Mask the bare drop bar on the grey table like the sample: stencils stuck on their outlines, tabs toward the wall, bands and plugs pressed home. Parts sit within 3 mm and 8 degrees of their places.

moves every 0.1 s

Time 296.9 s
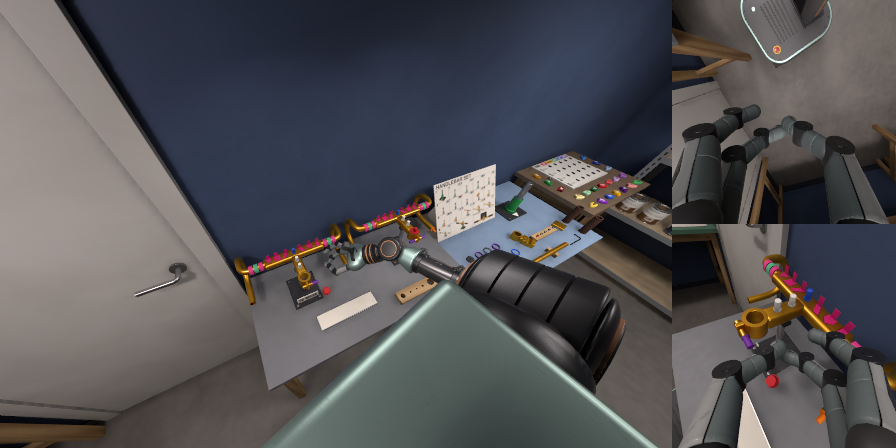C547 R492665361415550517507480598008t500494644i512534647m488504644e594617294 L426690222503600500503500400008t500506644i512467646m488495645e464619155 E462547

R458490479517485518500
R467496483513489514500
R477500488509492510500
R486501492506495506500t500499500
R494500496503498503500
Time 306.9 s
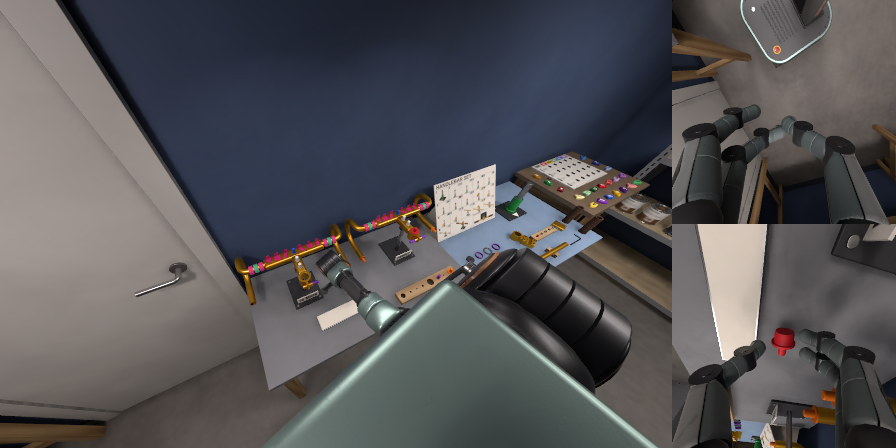C547 R511712362524596513439505579036t500471646i512524646m488524647e541634292 L426690223503600500503500400008t500506644i512467646m488495645e464619155 E462547

R502486507503543506500t500505499i500497500m500496499
R504491506502547505500t500512496i500490497m500490497
R506494504500548505500t500501500i500501500m500501500
R506494503500548505500i500503501m500503501
R508494502499548504500
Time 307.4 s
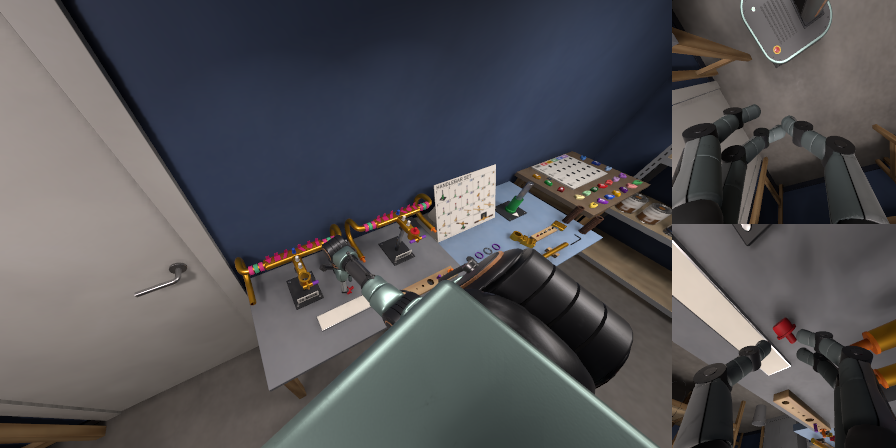C547 R513708364519598496517501599029t500476645i512522646m488522646e543632301 L426690222503600500503500400008t500506644i512467646m488495645e464619154 E462547

R509495501498549504500
R509497501498548504500
R509498503497548504500
R509499505497549504500
R510500505496549504500
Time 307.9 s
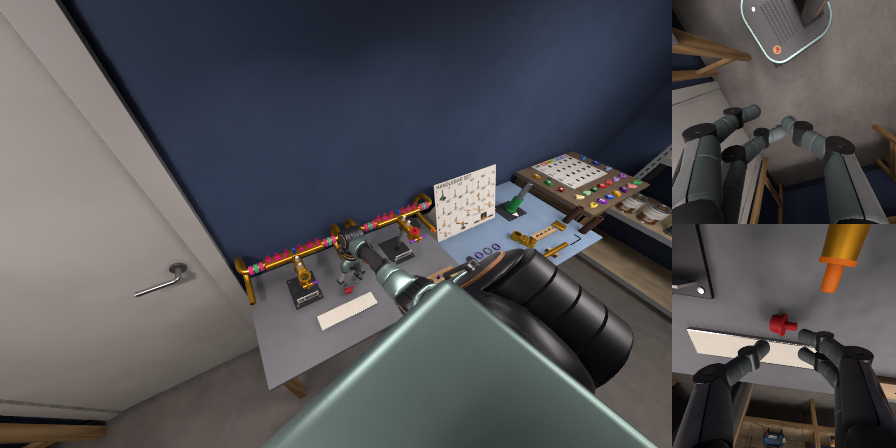C547 R517708366501598481586509551030t500475645i512523647m488523647e551629308 L426690222503600500503500400008t500506644i512467646m488495645e464619154 E462547

R509502504495547503500
R509502504495547503500
R509504505495549503500
R509505504495547502500
R508505503495541502500
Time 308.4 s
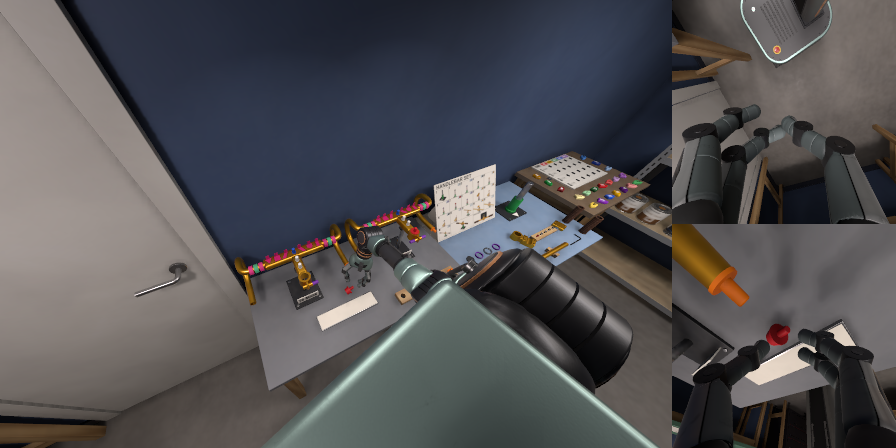C547 R521710368479596480594514470031t500475645i512523647m488523647e561626311 L426690222503600500503500400008t500506644i512467646m488495645e464619154 E462547

R506505502496533502500
R504504500497522501500
R502502500498514500500
hold
R500500499500502500500
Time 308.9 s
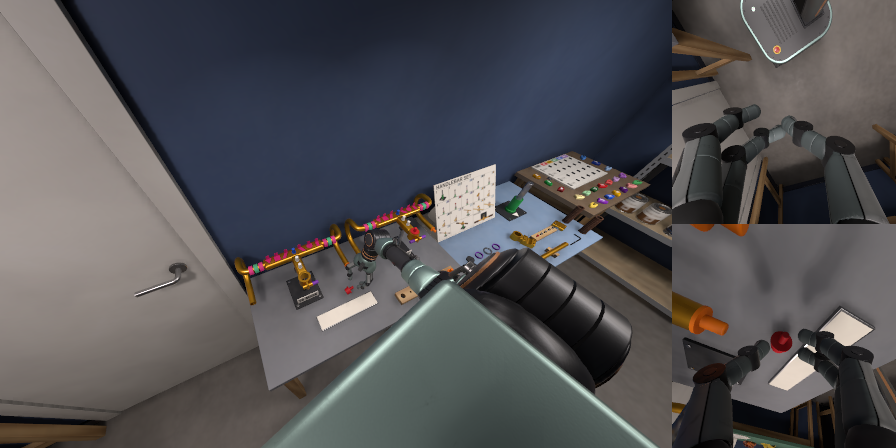C547 R522711369473595484581513443031t500475645i512523647m488523647e565626310 L426690222503600500503500400008t500506644i512467646m488495645e464619154 E462547

R500499499
hold
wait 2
R498506498
R496512497
R495516496
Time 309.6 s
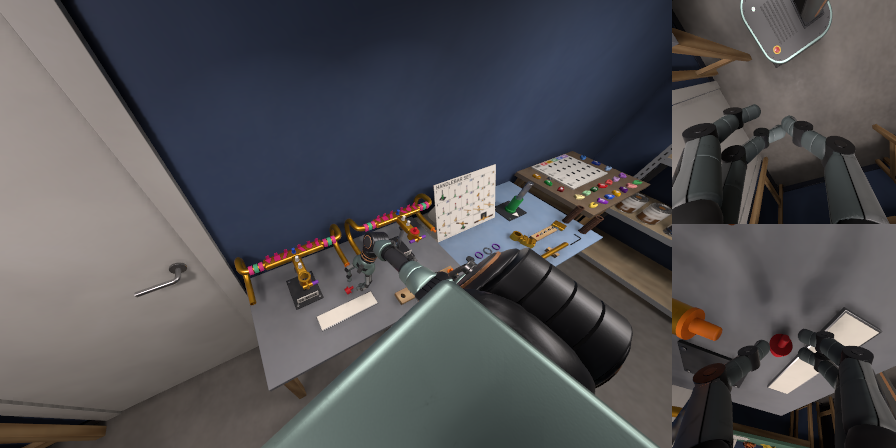C547 R521715368473595483581513443031t500475645i512523647m488523647e563626310 L426690222503600500503500400008t500506644i512467646m488495645e464619154 E462547

R495516497
R496513498500500500500
R498508498
R499503499
hold
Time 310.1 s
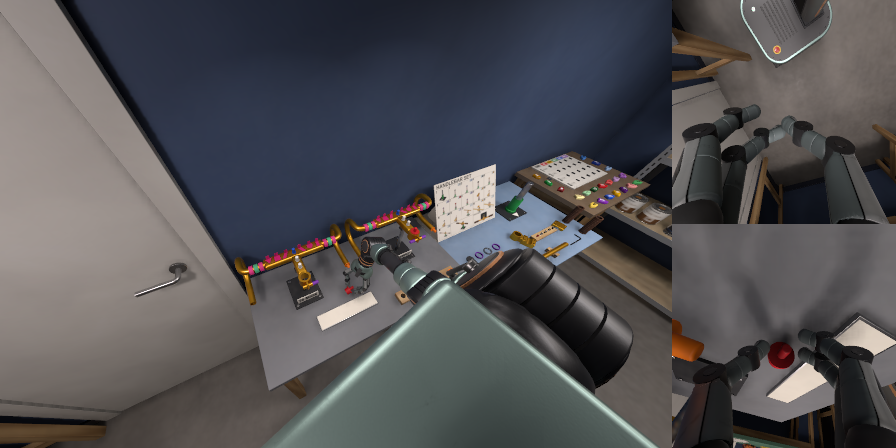C547 R519720368473595483581513443031t500475645i512523647m488523647e558626311 L426690222503600500503500400008t500506644i512467646m488495645e464619154 E462547

R500499499
hold
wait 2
Rt500506501i500507500m500495501
hold
Rt500507501i500507500
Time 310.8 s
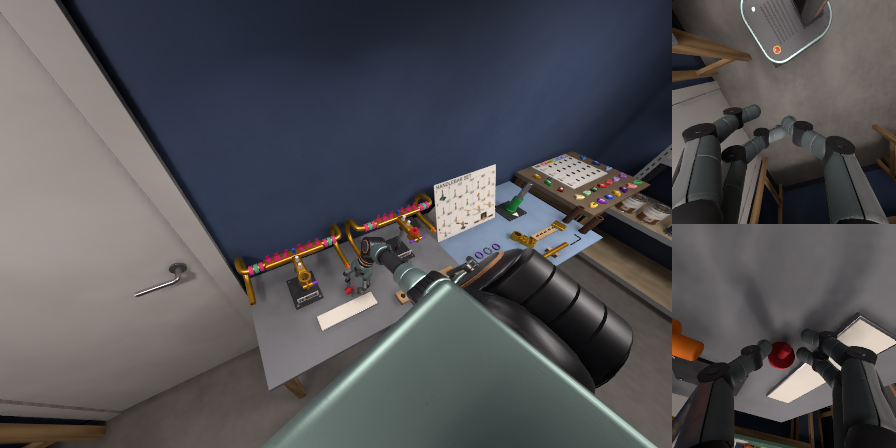C547 R519720368473595483581513443027t500479646i512528647m488520648e558626311 L426690222503600500503500400008t500506644i512467646m488495645e464619154 E462547

Rt500509500i500506500m500494501
Rt500510499i500505500m500494500
Rt500509498m500493499
Rt500506498m500492498
Rt500504499m500492498
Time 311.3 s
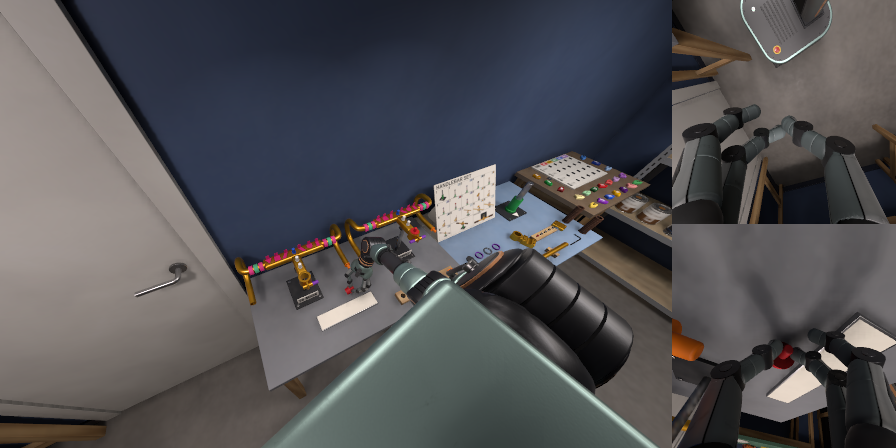C547 R519720368473595483581513443016t500490645i512534647m488514648e558626311 L426690222503600500503500400008t500506644i512467646m488495645e464619154 E462547

Rt500506498m500492498
Rt500507497
Rt500509497
Rt500509497
Rt500508497
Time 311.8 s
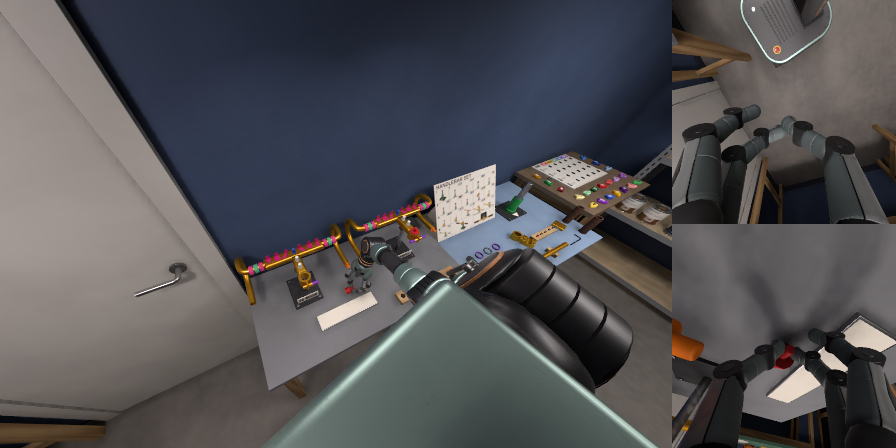C547 R519720368473595483581513443014t500493645i512534647m488514649e558626311 L426690222503600500503500400008t500506644i512467646m488495645e464619154 E462547

R500496499t500506497
R500492499
R501489499
R501488499
R501490499
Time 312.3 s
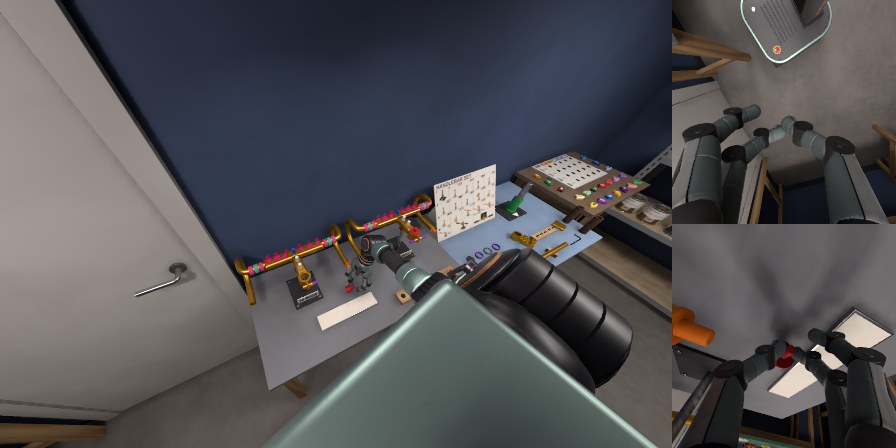C547 R520716368473595484581513443013t500494644i512534647m488515649e561627310 L426690222503600500503500400008t500506644i512467646m488495645e464619154 E462547

R500493499
hold
hold
hold
R497492498504494501500
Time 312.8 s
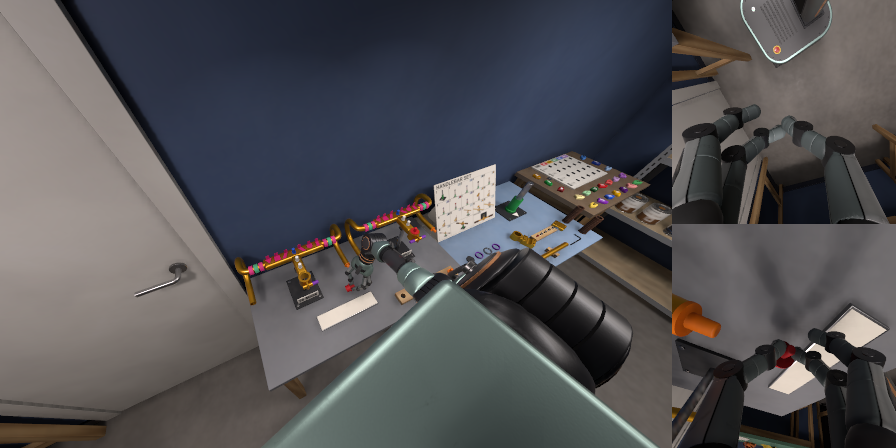C547 R519715368473595483582514444013t500494644i512534647m488515649e562626310 L426690222503600500503500400008t500506644i512467646m488495645e464619154 E462547

R493484496509486501500
R488474493516477500500
R483466492521471500500
R479460490525466500500
R478457489526464501500
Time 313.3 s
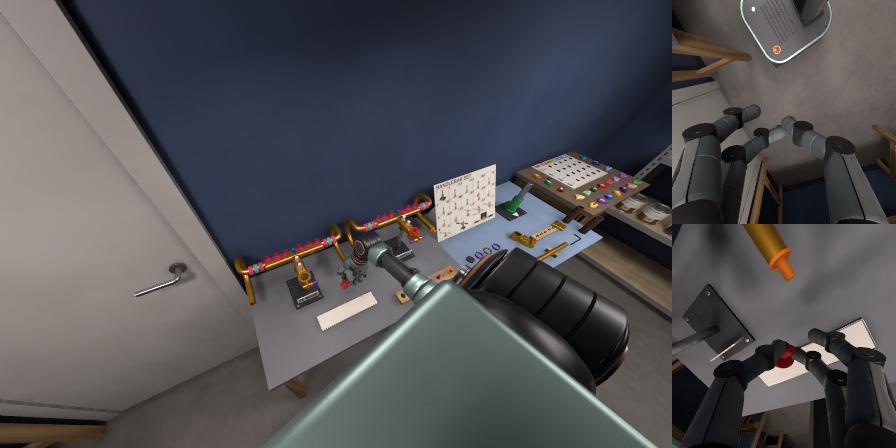C547 R511699365476597505597524495013t500494644i512534647m488515649e569629299 L426690222503600500503500400008t500506644i512467646m488495645e464619154 E462547

R477456489527463501500
R478458489527464500500
R478458489528464500500
R478458489529464500500
R476459489529464500500
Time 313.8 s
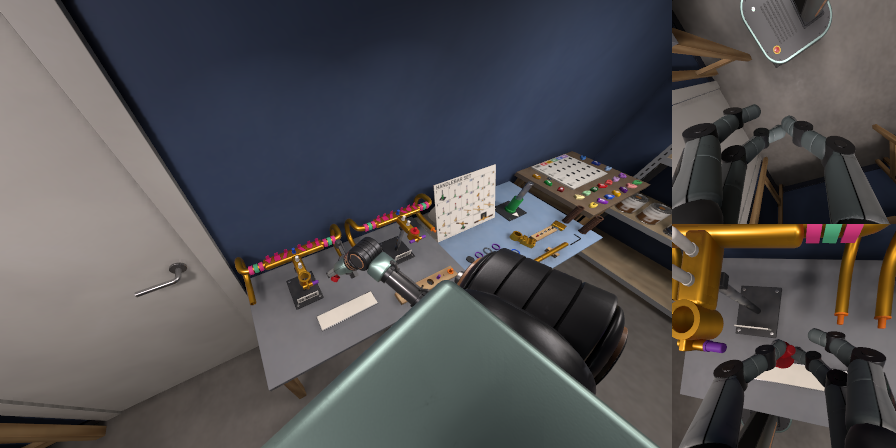C547 R500677360464587532577509563013t500494644i512534647m488515649e576630286 L426690222503600500503500400008t500506644i512467646m488495645e464619155 E462547

R475461489529463500500
R474465489529464500500
R472471488529464500500
R468479487529465501500
R467487488528468502500
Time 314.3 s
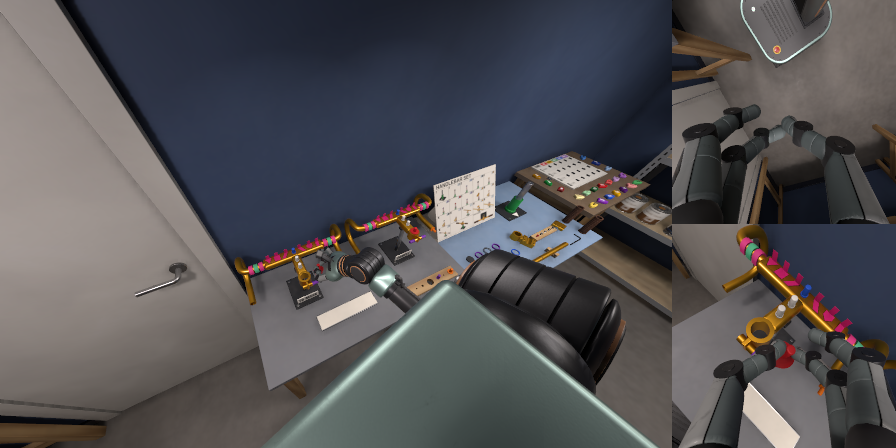C547 R484662355439567542527467591013t500494644i512534647m488515649e576630276 L426690223503600500503500400008t500506644i512467646m488495645e464619155 E462547

R471495489523474502500
R476501492517481501500
R484503495510488501500
R490502497506492501500
R496501498503496501500
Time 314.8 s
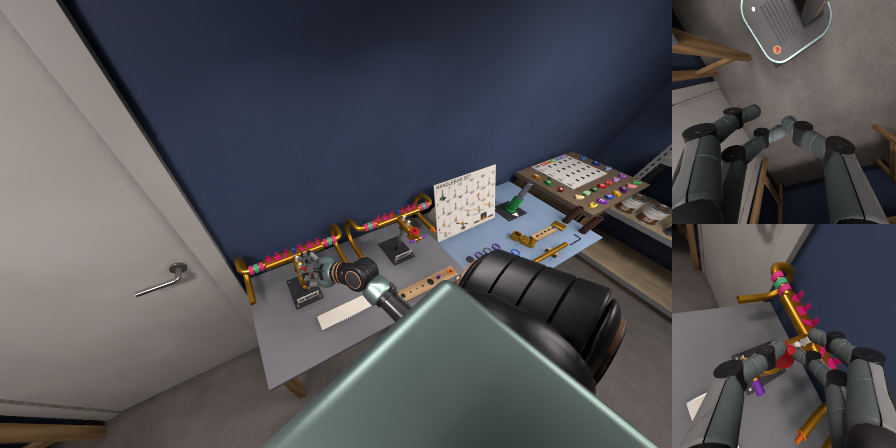C547 R475662352427556539505447585013t500494644i512534647m488515649e571632270 L426690223503600500503500400008t500506644i512467646m488495645e464619155 E462547

R499500499
hold
hold
R500504499501500500500
R501508498
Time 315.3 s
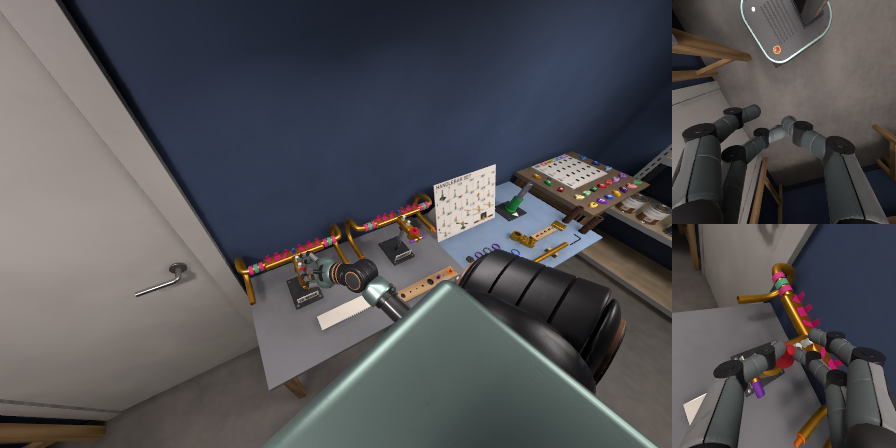C547 R475663352427556540505446584013t500494644i512534647m488515649e570632269 L426690223503600500503500400008t500506644i512467646m488495645e464619155 E462547

R501510498
R501508499
R500507500
R500506499
R500506499
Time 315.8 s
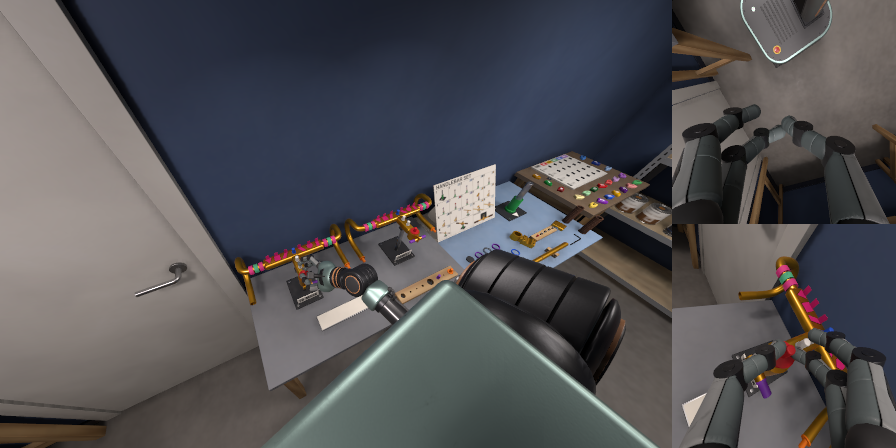C547 R475668351427556540504446584013t500494644i512534647m488515649e569632268 L426690223503600500503500400008t500506644i512467646m488495645e464619155 E462547

R500507500
R500506500
R500503500
R501501499
hold
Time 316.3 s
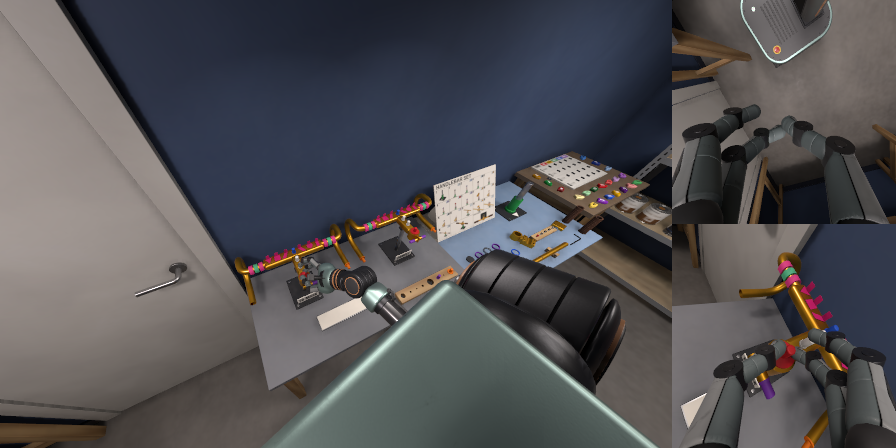C547 R475670351427556540505446584013t500494644i512534647m488515649e569633268 L426690223503600500503500400008t500506644i512467646m488495645e464619155 E462547

hold
hold
Rt500494501m500506500
Rt500491502
Rt500490502m500505499
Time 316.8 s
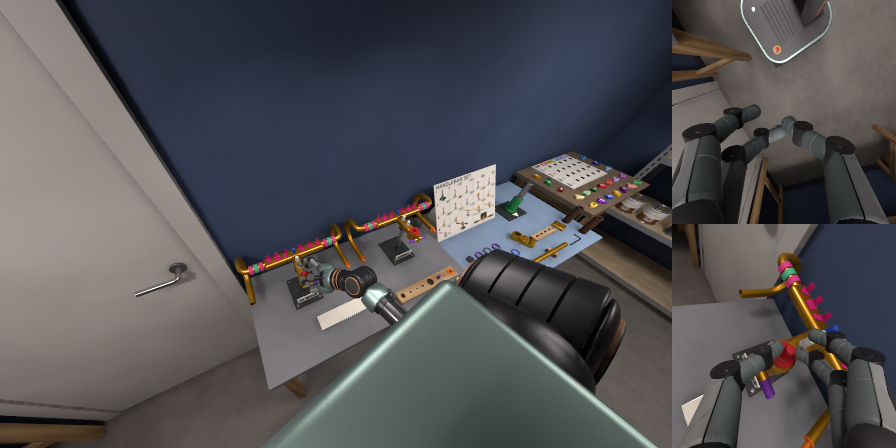C547 R475670351427556540505446584019t500490645i512534647m488519649e569633268 L426690223503600500503500400008t500506644i512467646m488495645e464619155 E462547

Rt500491502m500504500
R500501500500500500500t500494502m500501500
Rt500497502m500500501
Rt500500502
Rt500503502
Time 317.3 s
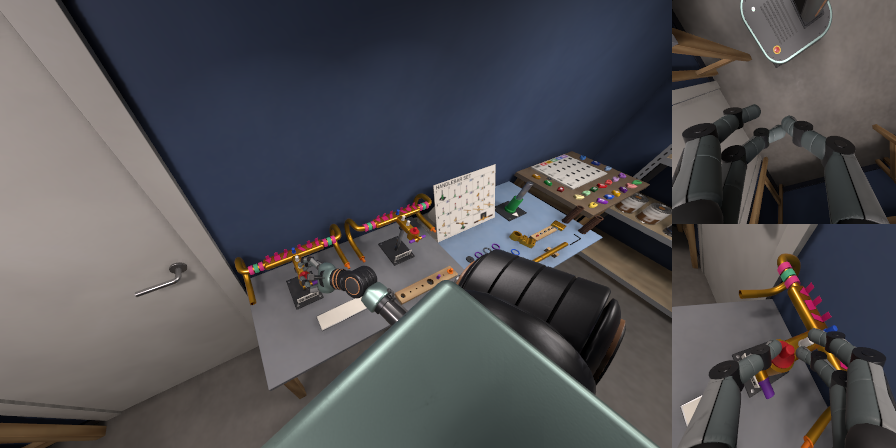C547 R475669351427555540505446584021t500489646i512534647m488521649e569633268 L426690223503600500503500400008t500506644i512467646m488495645e464619155 E462547

Rt500505501m500499500
Rt500506499
Rt500504498
Rt500499498
Rt500495499
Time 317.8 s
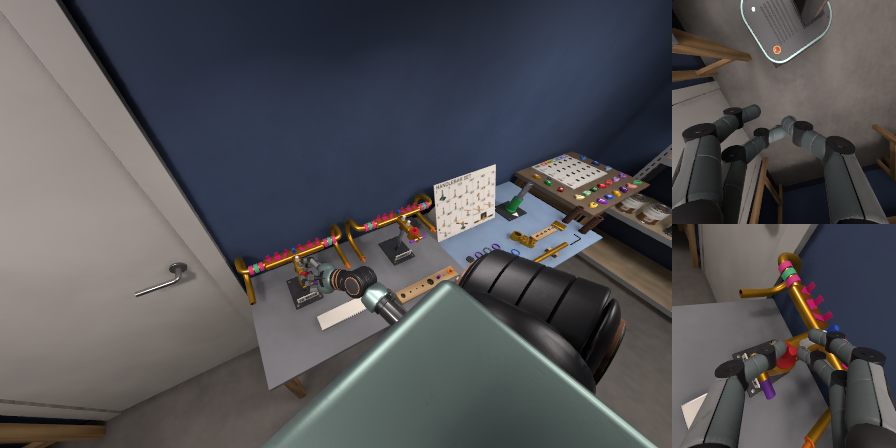C547 R475670351427556540505446584016t500494645i512534647m488520649e569633268 L426690223503600500503500400008t500506644i512467646m488495645e464619155 E462547

Rt500495499
Rt500495500
R501499500t500495501
Rt500496502
Rt500498503
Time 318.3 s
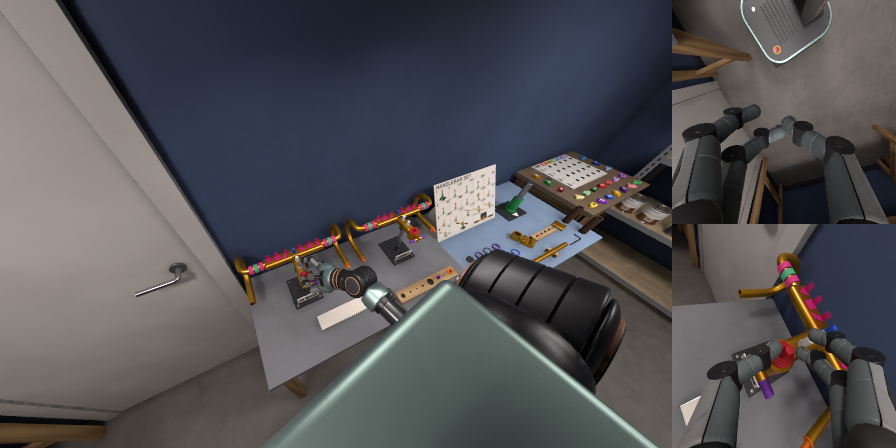C547 R475669351427555540505446584021t500489644i512534647m488520649e569632268 L426690223503600500503500400008t500506644i512467646m488495645e464619155 E462547

Rt500501502
Rt500503502
Rt500503501
R500496500t500486499i500485499m500499497
R501487499t500482499i500485500
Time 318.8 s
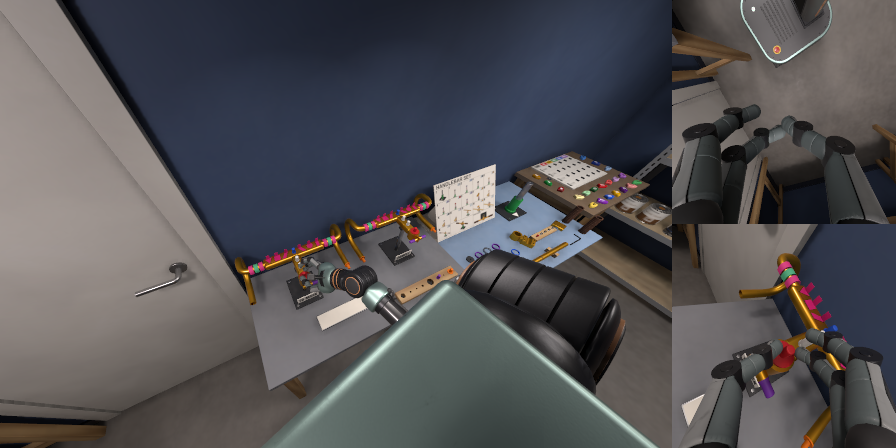C547 R475669351427556540505446584020t500486646i512528647m488519648e569632268 L426690223503600500503500400008t500506644i512467646m488495645e464619155 E462547

R499481498499496496500t500485499m500500498
R496480498497489488500t500496500i500495500
R494484500495484480500t500502500
R495490504494481475500
R496497506494480471500
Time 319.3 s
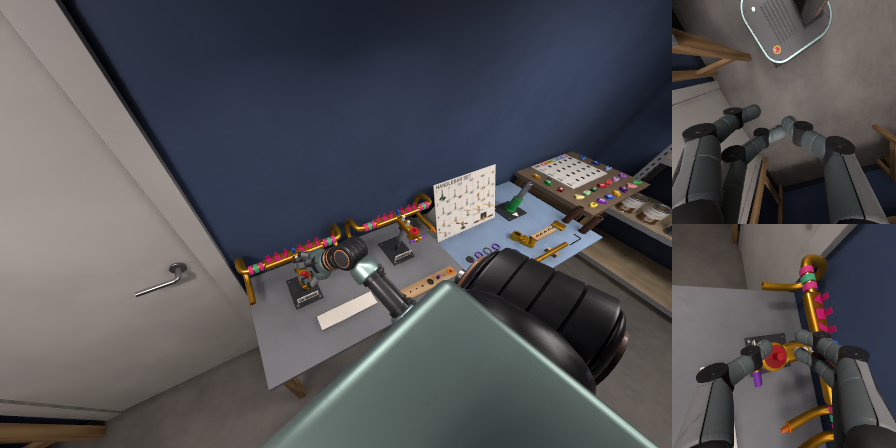C547 R473662351439577520471455585024t500479645i512520647m488519647e562634280 L426690223503600500503500400008t500506644i512467646m488495645e464619155 E462547

R498502506494480468500
R499503504494483468500
R500502502496487472500
R500502500497490479500
R501501499498493486500
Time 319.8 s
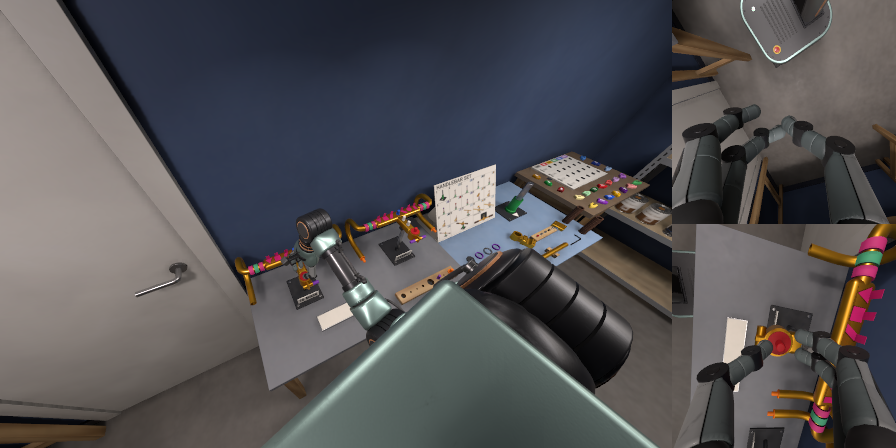C547 R474664353478598502436484575023t500479645i512520647m488519647e534634292 L427690222503600500503500400008t500506644i512467646m488495645e465619154 E462547

R502500499499497492500
hold
hold
R501500500
hold
Rt500515499m500485498
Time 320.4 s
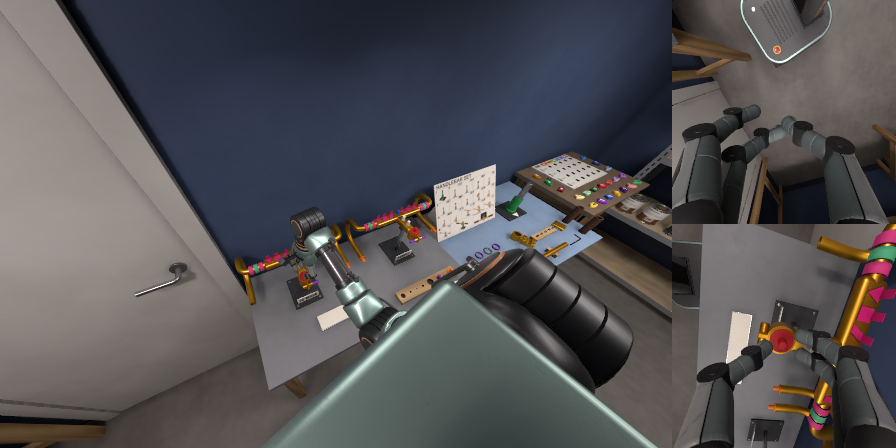C547 R474664353483599501434488574023t500479645i512520647m488519647e529633292 L426690222503600500503500400008t500506644i512467646m488495645e464619154 E462547

hold
hold
Rt500505499
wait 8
R501499499
R501499498
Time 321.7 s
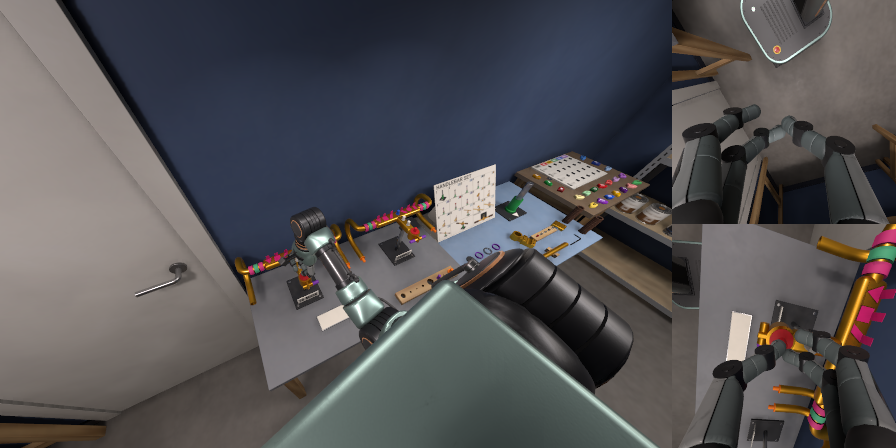C547 R474664353483598501434488574001t500494644i512520647m488505645e530633292 L426690222503600500503500400008t500506644i512467646m488495645e464619154 E462547

hold
hold
hold
R501501500
R501503500
R501505499
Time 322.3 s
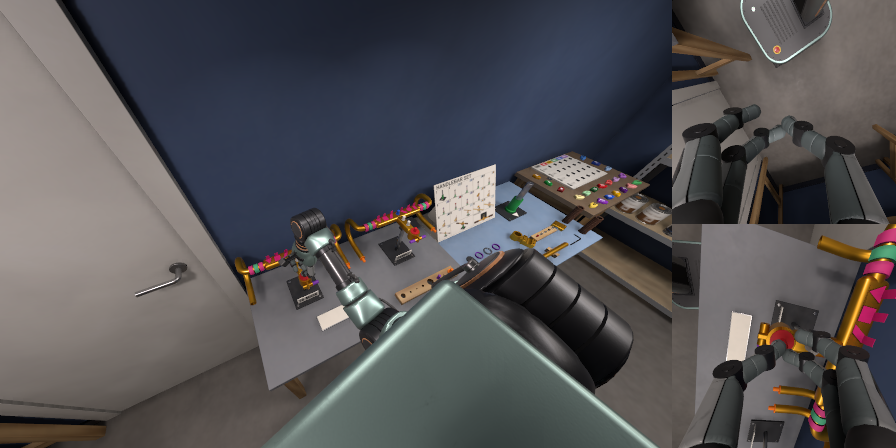C547 R474665352483598501434488574001t500494644i512520647m488505645e530633292 L426690222503600500503500400008t500506644i512467646m488495645e464619154 E462547

R500506499
R500507499
R500511498m500499500
R500515498t500502499
R500518498t500503499m500500502
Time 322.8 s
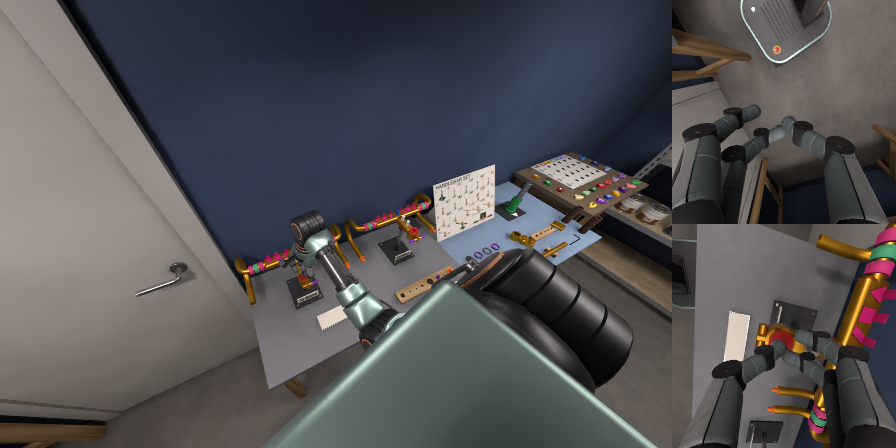C547 R473667354482598503434486574001t500494644i512520647m488505643e529633293 L426691223503600500503500400008t500506644i512467646m488495645e463619156 E462547

R500519499t500504499
Rm500499503
Rt500505499m500498504
Rm500496503
R500516499t500503500m500499501
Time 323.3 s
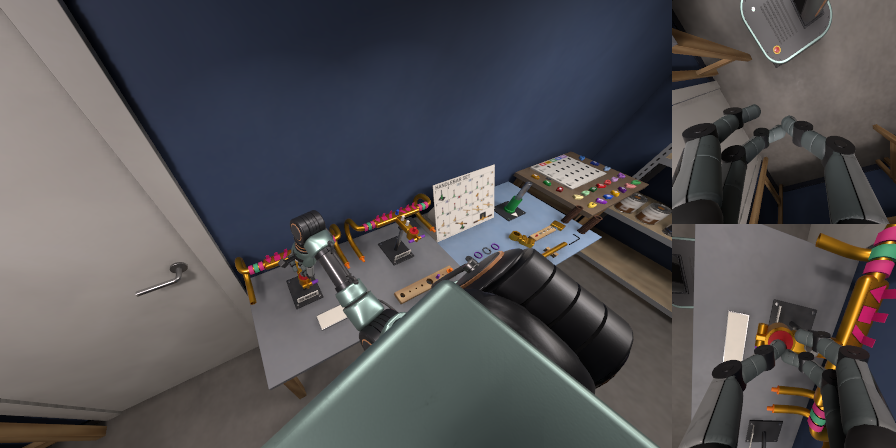C547 R473666354482598504434485574001t500493644i512520647m488504644e529633293 L426691223502600500503500400008t500506644i512467646m488495645e463619156 E462547

R501504498498500500500t500501499
R506490499499501500500t500500499i500501500m500502499
R525483503499509499500t500497500i500503500m500502500
R547482508499518499500t500488501i500507500m500510501
R562495509498523498500t500488501i500504500m500512502
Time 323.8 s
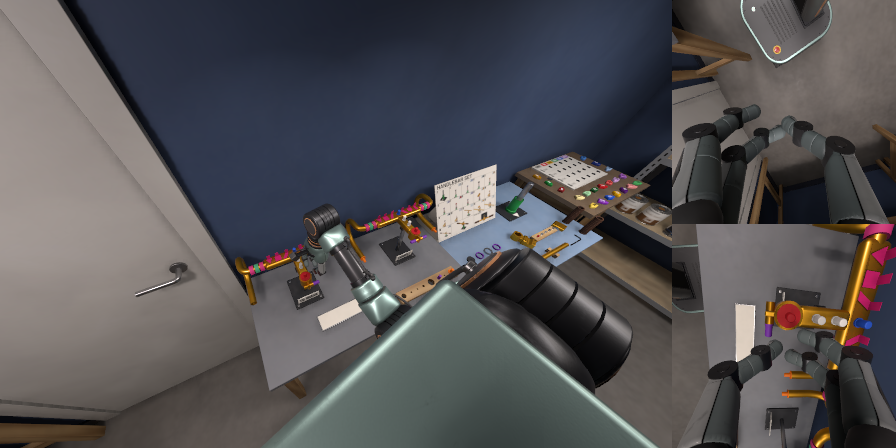C547 R487661354485599505447488584013t500487644i512524647m488510645e539634294 L427690222503600500503500400008t500506644i512467646m488495645e465619154 E462547

R567508510497524498500t500490501i500500499m500511502
R566517511497524497500i500496500
R562520511497524497500i500495500m500504501
R561523511497524497500t500498500
R561523510497524497500
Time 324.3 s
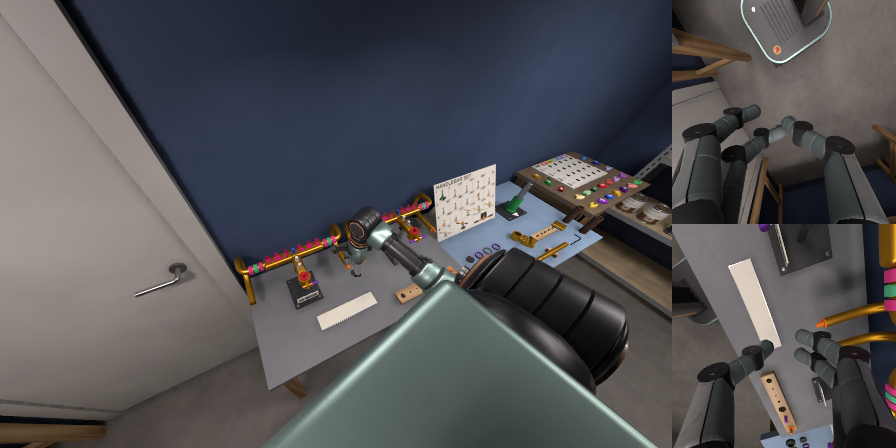C547 R519671360492600505486494599023t500480645i512520647m488519646e577625302 L426690222503600500503500400008t500506644i512467646m488495645e464619154 E462547

R563523510498524497500
R562523510498523497500
R562524510498523497500
R562524510498523498500
R562524510499524498500
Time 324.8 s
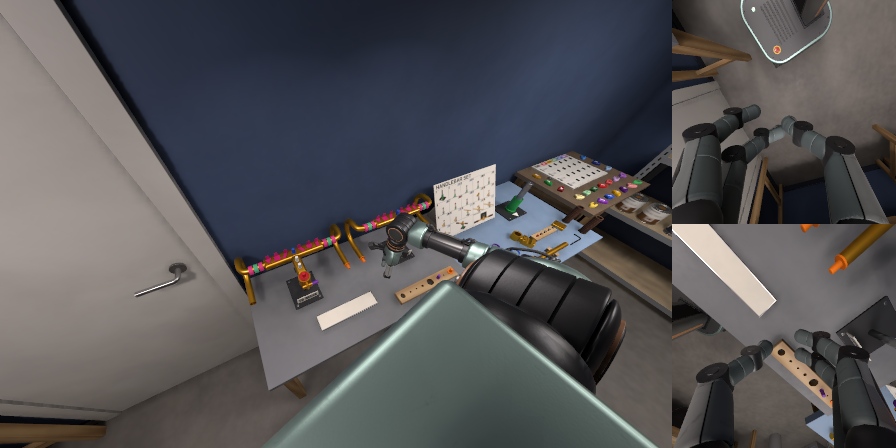C547 R551683366498600503527498596023t500479645i512520647m488519646e602603308 L426690222503600500503500400008t500506644i512467646m488495645e463619154 E462547

R561523510499524498500
R562523510500524498500
R561522510500523499500
R562523510501524499500
R562524510501525498500
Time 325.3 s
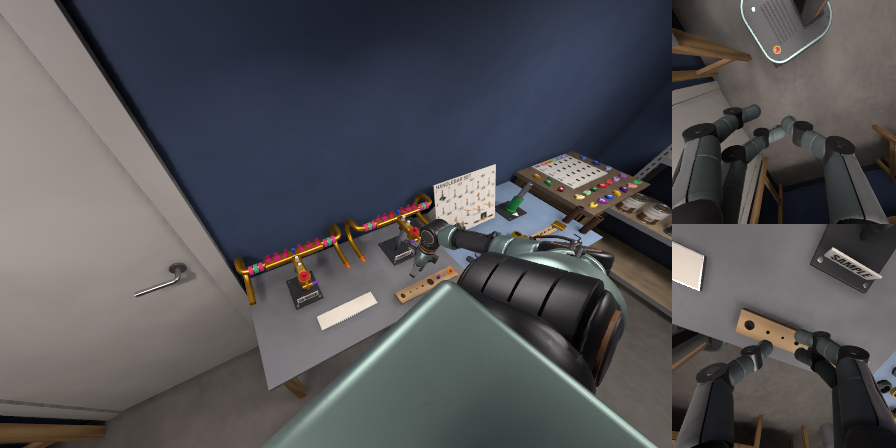C547 R583696371501600502565498576023t500479645i512520647m488519646e608593309 L426690222503600500503500400008t500506644i512467646m488495645e463619154 E462547

R562524511501525498500
R559522511502525498500
R551518511502521497500
R539514508501516497500
R524509505501511498500
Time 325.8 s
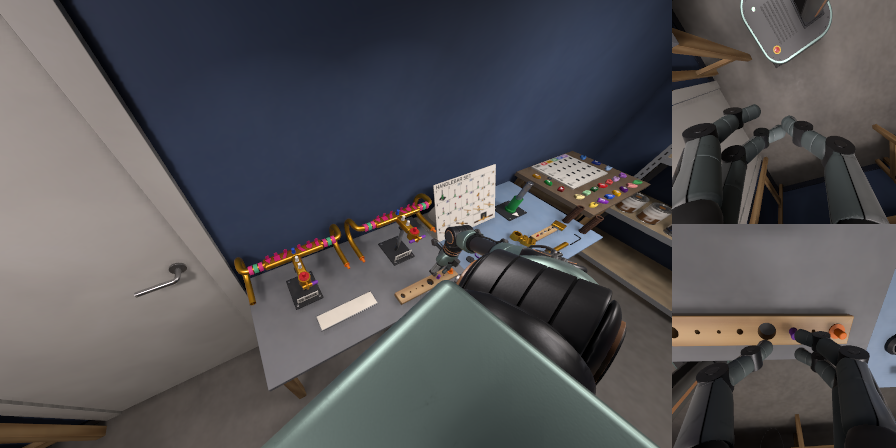C547 R609706376505600503588494547023t500479645i512520647m488519646e602601310 L426690222502600500503500400008t500506644i512467646m488495645e463619154 E462547

R514505502501507498500
R506502500
R502500499500501500500
R500499499
hold
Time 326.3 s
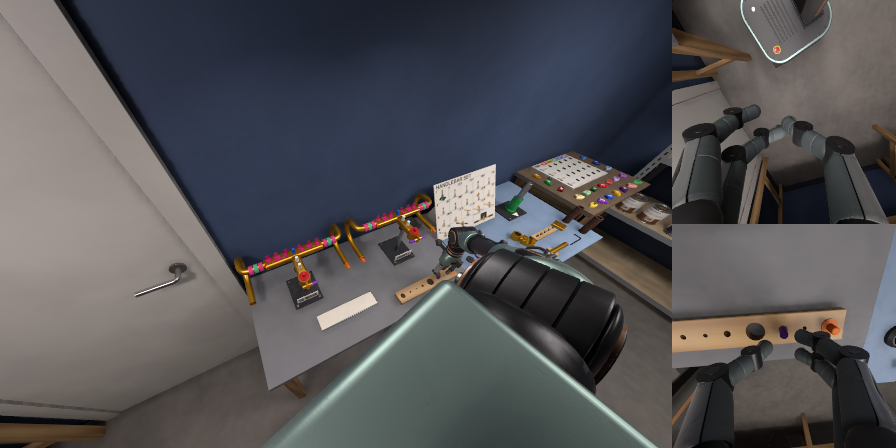C547 R612707377506600503590494543023t500479645i512520647m488519646e600602311 L426690222503600500503500400008t500506644i512467646m488495645e463619154 E462547

R499500500
R498505499
R498512499500500499500
R498516499
R498516500
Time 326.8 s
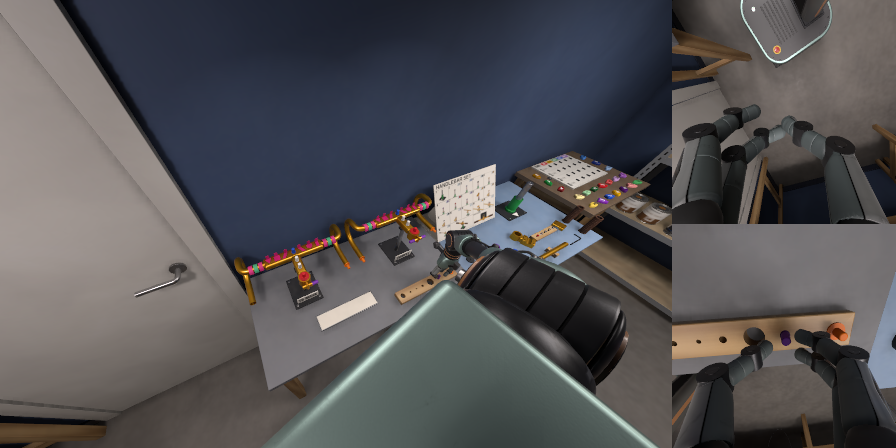C547 R611712377506600503590493543023t500479645i512520647m488519646e596606312 L426690222503600500503500400008t500506644i512467646m488495645e463619154 E462547

R499513499
R499509499
hold
R500500499
hold
hold
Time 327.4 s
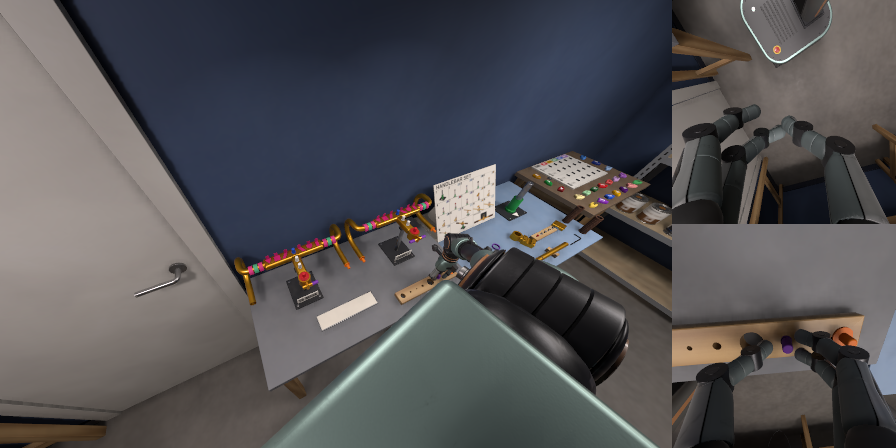C547 R611716377507600503590493543023t500479645i512520647m488519646e591609314 L426690222503600500503500400008t500506644i512467646m488495645e463619154 E462547

hold
hold
R499499499
R498499499
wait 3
Rt500507502i500494501m500495501
hold
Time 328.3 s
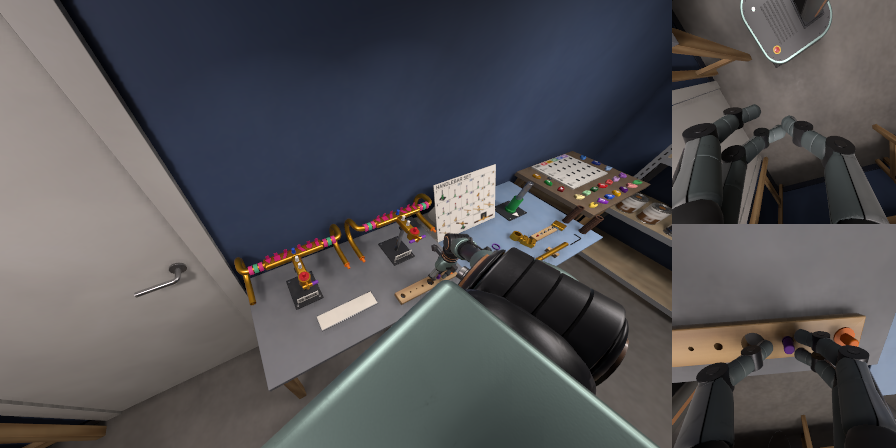C547 R611716377507600503590493543021t500480646i512519647m488519647e591610314 L426690222503600500503500400008t500506644i512467646m488495645e463619154 E462547

Rt500508500i500494500m500494500
Rt500507499i500494499m500493499
Ri500495499
hold
hold
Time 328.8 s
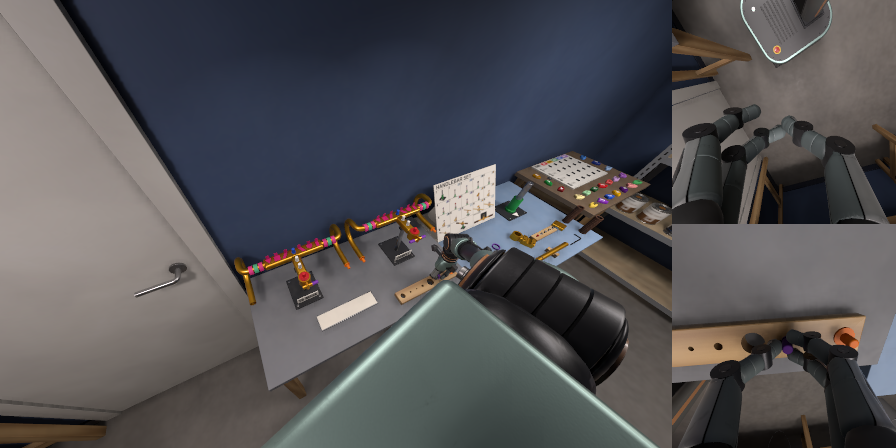C547 R611716377507600503590493543004t500490646i512510647m488511646e591609314 L426690222503600500503500400008t500506644i512467646m488495645e463619154 E462547

Rt500503499m500498500
Rt500504499
Rm500497500
Rt500504499
Ri500498500m500496499
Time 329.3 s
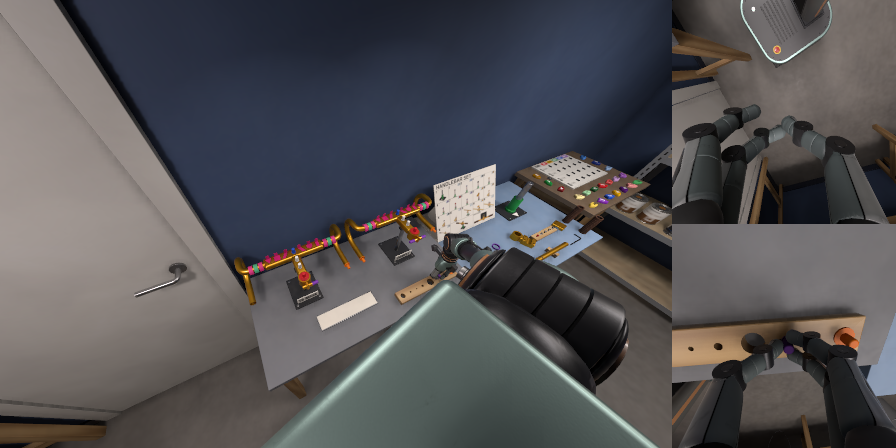C547 R611716377507600503590493543001t500491646i512510647m488510647e591609314 L426690222503600500503500400008t500506644i512467646m488495645e463619154 E462547

R500498499m500495499
R500494499t500502498i500497500m500495498
R499490499i500497499m500495497
R499487499
R499484498499498499500
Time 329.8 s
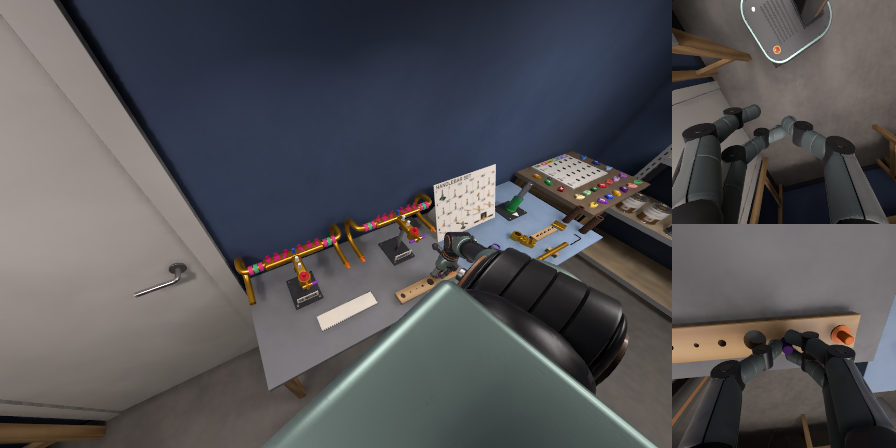C547 R611713377507600503590493543001t500491645i512509647m488508646e594607312 L426690222503600500503500400008t500506644i512467646m488495645e463619154 E462547

R493477493493486495500
R485470488486473490500
R479472485480465486500
R476478485478463485500
R473484485477462484500
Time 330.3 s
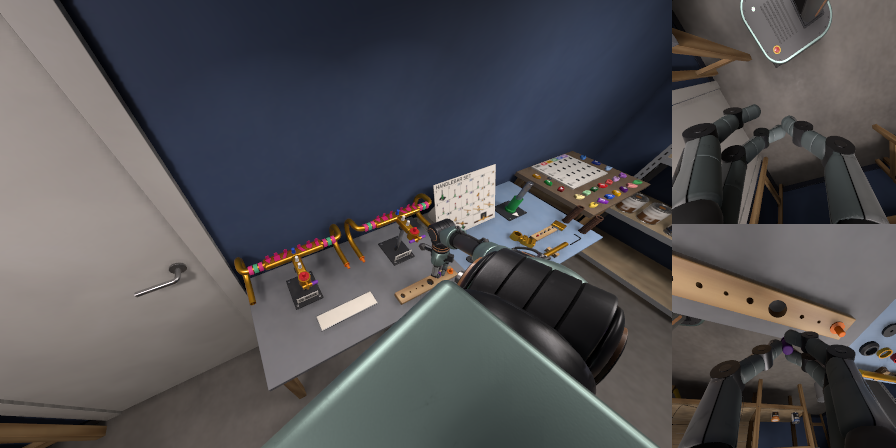C547 R604701371527595485560495580001t500490645i512509647m488508646e597605311 L426690222502600500503500400008t500506644i512467646m488495645e463619155 E462547

R472486485476462483500
R471487484475463483500
R471487484475464482500
R469488484474463482500
R469488484474465482500
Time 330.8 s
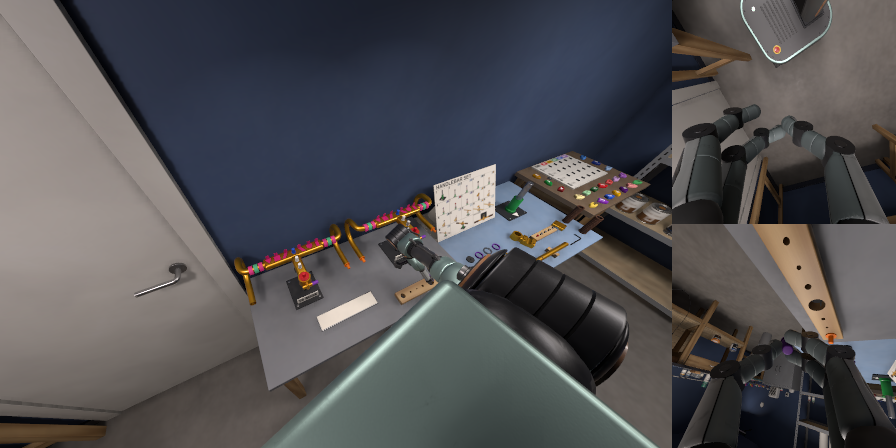C547 R590694363565573479502526597001t500490645i512509647m488508646e579621307 L426690222502600500503500400008t500506644i512467646m488495645e464619154 E462547

R468488482472465481500
R469488482472465481500
R468487482471466481500
R469485481470468481500
R469484480468470481500
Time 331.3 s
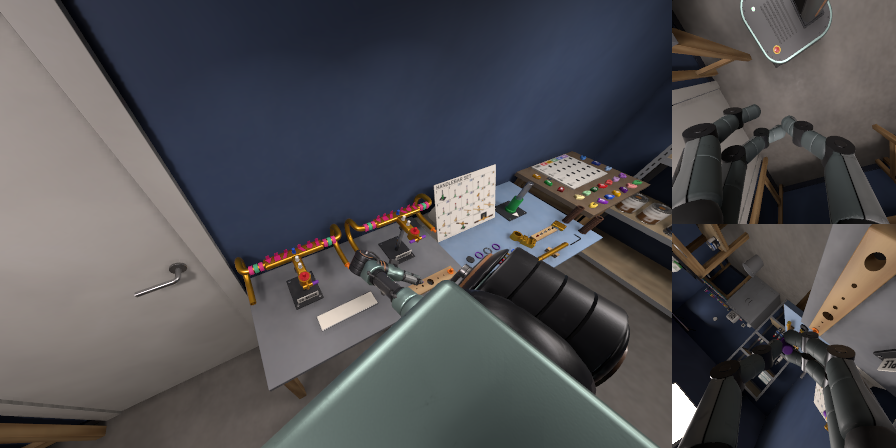C547 R574687355591541499468574559001t500490645i512509647m488508646e559633293 L426690222503600500503500400008t500506644i512467646m488495645e464619154 E462547

R468483479466473480500
R466481479463476479500
R467479480463481479500
R472481482467486481500
R477485485473491484500
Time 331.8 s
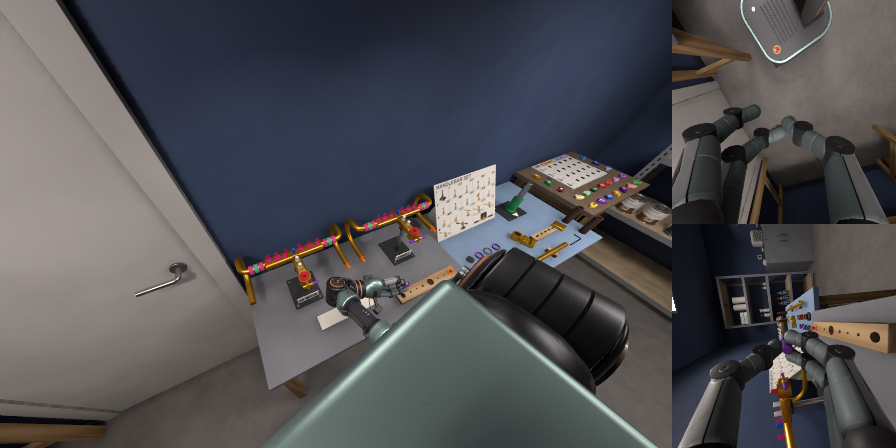C547 R558677346597514519487599493001t500490645i512509647m488508646e545636277 L426690223503600500503500400008t500506644i512467646m488495645e464619155 E462547

R485489490481495488500
R491493495488497492500
R497497498
R500499499
R501499499500500500500
